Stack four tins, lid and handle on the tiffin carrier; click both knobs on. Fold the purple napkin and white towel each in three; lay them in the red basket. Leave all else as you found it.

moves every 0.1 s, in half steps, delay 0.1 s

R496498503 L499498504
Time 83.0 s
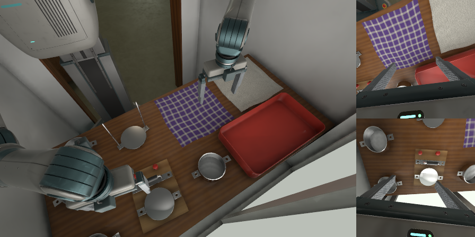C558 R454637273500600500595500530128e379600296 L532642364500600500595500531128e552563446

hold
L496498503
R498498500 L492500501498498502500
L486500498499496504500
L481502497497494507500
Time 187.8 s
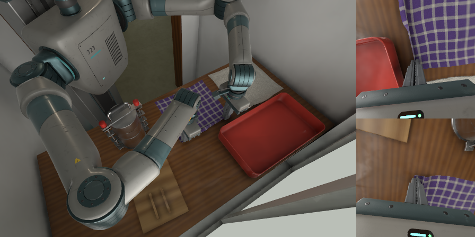C558 R499679336497600500453499588002e454597268 L547680363499600501453499588002e544595445

R498498500
R503496491 L505494493
R510490476 L515490477
R510478476496500499500 L513476480495498497500
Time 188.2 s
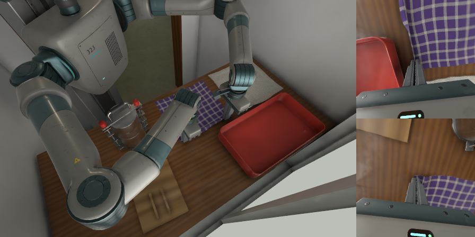C558 R500679335497600500453499588002e453597268 L548679362499600501453499588002e544595444

R497460496491500495500e505466507 L502460500491498495500
R483446523487500494500 L488446528487498492500
R473434545483498493500 L480436550482500491500
R468434556480498491500 L473434559480500489500e503462595
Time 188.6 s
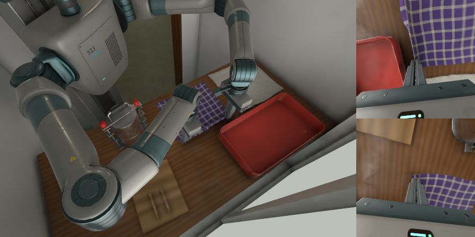C558 R499672336501600494453505588002e455590269 L547672363502600495452505588002e544591450

R467438558478498491500 L471436561480500487500
R465452558476500488500 L470452564477498485500
R461474561472500486500 L468474568471498484500
R463502561469500485500 L468502566469500485500
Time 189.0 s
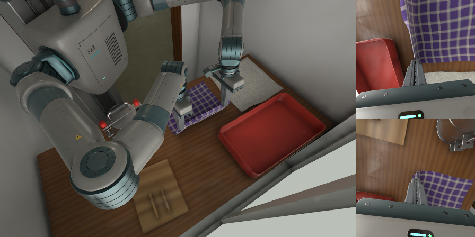C558 R495664345506598484453517586002e461583276 L543664371509598485453518586002e544587463

R466528556470500487500 L471526561471500484500
R469546547474500488500 L474544555475500486500
R468556543478500489500 L475554548480500487500
R470558539480500491500 L477556544482500489500
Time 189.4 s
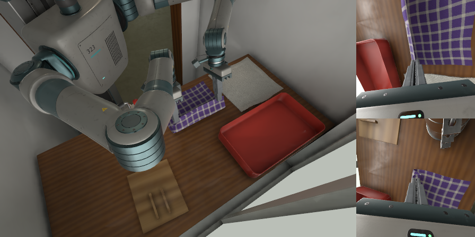C558 R490669354515593467455536582002e476582296 L538670381517593468455536582002e542593485

R471552535482500491500 L480552540482500489500e484552567
R477538532485500494514 L483538535487498492514
R480520525 L484518529
R482504525 L480502527
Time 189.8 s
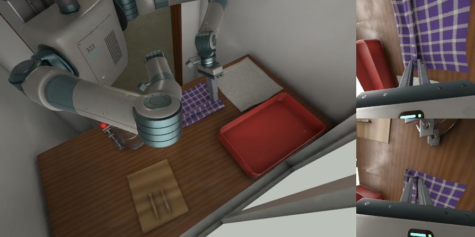C558 R486676360519589459457545578016e485587309 L536677387521589461457545578016e540600494

R480490529 L478488530
R476480538506500501500 L476478538504500501500
R473468545513500506500 L475468544513500506500
R470468551522502513506 L472468553522500513506
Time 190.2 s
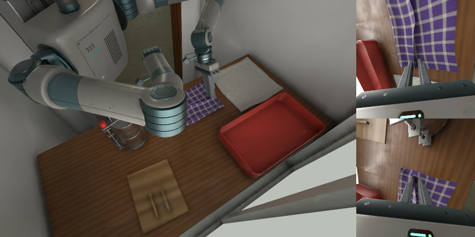C558 R483674365518590461456543579016e486586313 L533674393521590462456543579016e538599499

R467474558531500517500 L466476556531500517500
R461486563538500520508 L461486563538500520506e501452484
R460494569540500522500e485532456 L458492569542500522500
R459496571540500522505 L459494571542500522505
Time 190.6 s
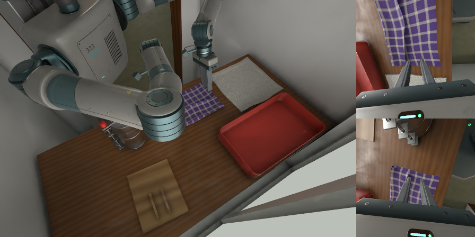C558 R478671375509597478453524585028e484588308 L527672402512597479453524585028e538591498

R462494569540500520500 L461494571540500522500
R467498558531500517500 L467496558531500517500
R479498534520500511500 L477498536520500513500
L488498516511500506500
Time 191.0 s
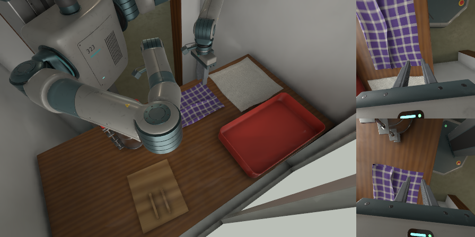C558 R473671384499600495452503587033e483593304 L522671412502600497452504587033e538587496

R495498505504500501500 L495498505
hold
hold
hold
hold
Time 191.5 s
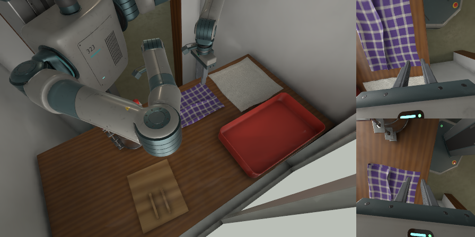C558 R473671385498600497452501588033e483594304 L522671413500600499452501587033e539587495

R498500498 L498498498
L497500496
hold
R496500499
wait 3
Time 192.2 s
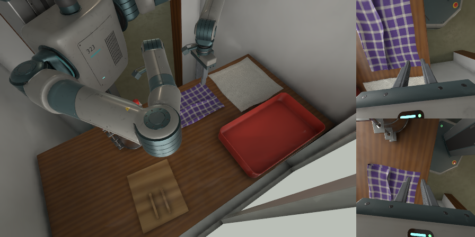C558 R472671385498600497452501588033e483594304 L522671412500600499452501587033e539587494

R503516504500502500500 L494514501500502498500
R505530507500504500500 L492530503500504498500
R505542507 L492542503
R503544504 L494544501
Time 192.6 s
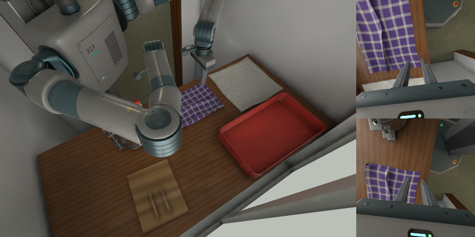C558 R473675386497600497453501588033e483597305 L521675413501600499453502588033e539589494

R500538502 L496536499500502500500
R498532500 L496530499
R498520498 L498518498
R498510498502500500492 L498510500500500500491
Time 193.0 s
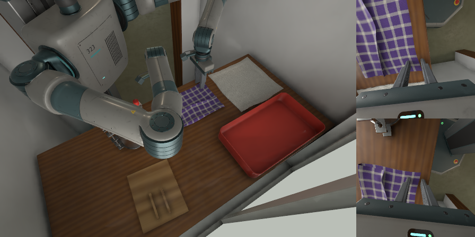C558 R473680386498600497453501588033e484601305 L521680413501600499454502589033e540593494

L500506498
R499506496502500500490 L500506498502500500491
R499506496 L501506496
R501506494500500500491 L499506496502500500491
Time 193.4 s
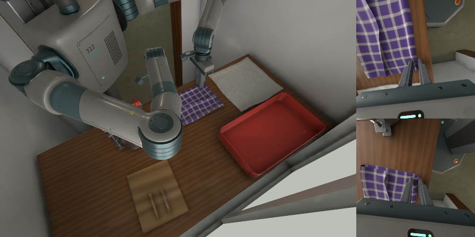C558 R474680386499600498453501588017e483601304 L521680412501600498454502589017e540593493

L501506496
R501506492500500502495 L501506496500500502495
hold
R500506490 L501506496
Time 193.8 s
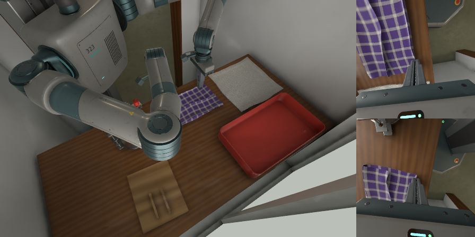C558 R474680385499600498453501588002e483602303 L521680412501600498454502589002e540593493

hold
hold
R497500494 L500500498
R497496496 L500494498
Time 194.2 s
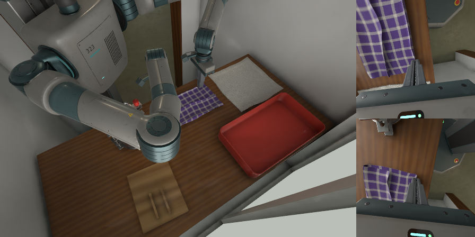C558 R474680385498600499453501588002e482602302 L522680411500600499454501589002e540593492

R497494496
L500494500
hold
hold
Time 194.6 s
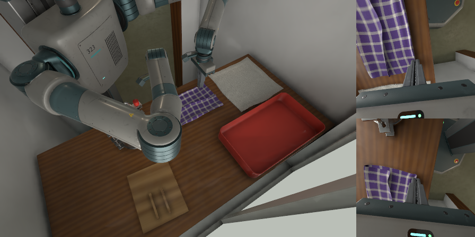C558 R475679384498600498453501588002e482601302 L522680411500600499454501589002e540593492

R496498499
hold
R501488492502500502500 L503486491504500499500
R507470479507500505500 L509468480511498502500
R513448466513500508500 L517448465515498506500
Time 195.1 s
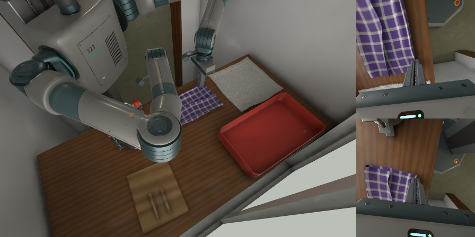C558 R475679384498600498453500588002e481600301 L522679411500600499454501589002e540592491

R517434453518500509500 L523432454520498509500
R520426448522500511500 L526426449522500511500e512450407
R522426444524500512500 L528424447526500510500e509446401
R525440441527500516500 L529438443528500512500
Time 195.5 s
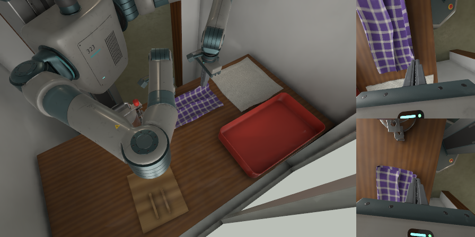C558 R478669377493599508453489588002e472596286 L526669404495599510453489588002e542584478

R528464435531500519500 L533462438535500515500
R530494433534500521500 L534494436537500516500
R528524435533500519500 L533524438535500517500
R525546441529500516500 L530544445530500513500
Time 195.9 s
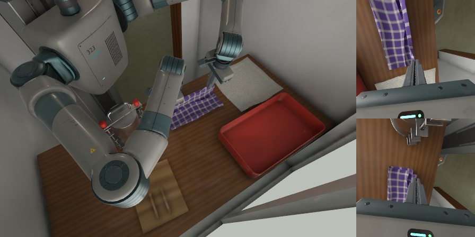C558 R483663367483595525455470584002e459603272 L531663394486595527455469584002e543583456

R522558448527500514500 L527556451526500512500
R519560452522500513500 L526556457522500511500
R517556457520500511500 L524554462520500509500
R514542461516500510514 L521540468517502505514
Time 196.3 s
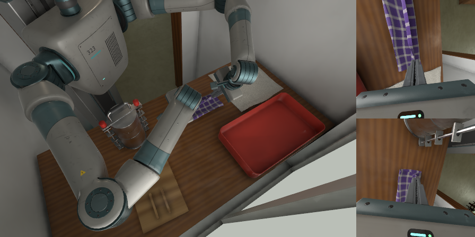C558 R487671359476589539459454578002e450614266 L536671386478589541458454578002e542591439

R511522470 L516522475511502502500
R510502472 L516502475
R515488469 L515488469
R518478463493502497500e497472494 L520478462493502497500
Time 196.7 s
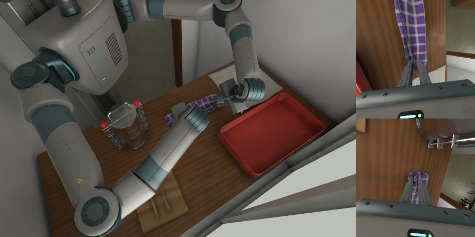C558 R489675353473585545460448576016e447617264 L539675381476585546460448575016e541594430

R520470460483506493500 L522470460483506493500
R515468469477516494504 L518468471476516492503
R506474487475528496500 L511474490473528496500
R496484501480538501505 L503484506476538502503e509480541
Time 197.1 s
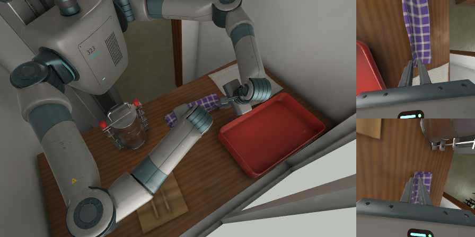C558 R492671347478589539463455581020e446610263 L542671375480589540462455581019e541591431

R491492509485544504500 L500492512479544507500
R490496512487548506500 L499496516483548509500
R490496516489548506500 L497498519485548508500
R488498516489548506505 L495498519485548508505
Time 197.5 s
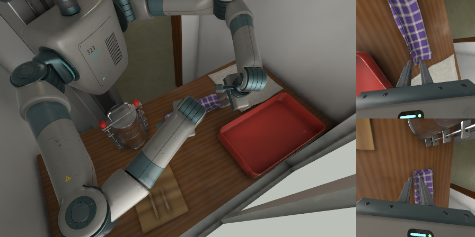C558 R491669348484593535484463592022e445607262 L542669376486593534484465592022e542589438

R488498516489548506500 L495498519485548508500
R488498514489548506500 L495496519485548510503
R488496514489548506500 L495498519485548510500
R488498514489550506505 L495498519483548511500
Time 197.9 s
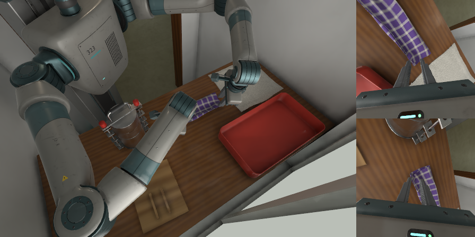C558 R490669351490594532511469594027e445604262 L542669379490595529511472595030e543589444

R486498514489550506500 L495498517483548509500
R486498514489550506500e511478508 L495498517483548509505e505502544
R488496514489548506500 L493498517485546508500
R488496514489548506505 L493496517485546508500
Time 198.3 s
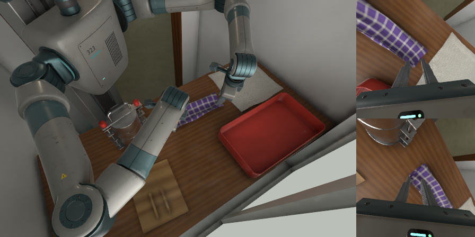C558 R488669353496596528537476590032e446601262 L541669382492597522537482591035e544590452

R488498512489548508500 L493496519485548508500
R486498512489548508500 L493496517485548508505
R486498512489548506500 L493498517485548510500
R486498514489548506505 L493498517485548510500
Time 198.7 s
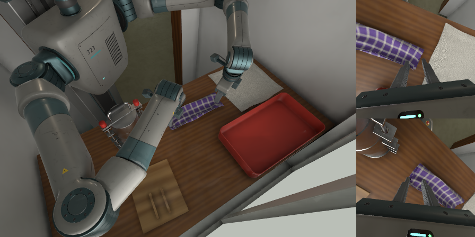C558 R486669354498597523561483578037e449598264 L540669385493598516561491579040e545591459

R486498514489550506500 L495496517485548508500
R486498512489550506503 L493496517483548509505
R486496512489550506500 L493496517483548509500
R487498510491540506500 L492498515487540508500
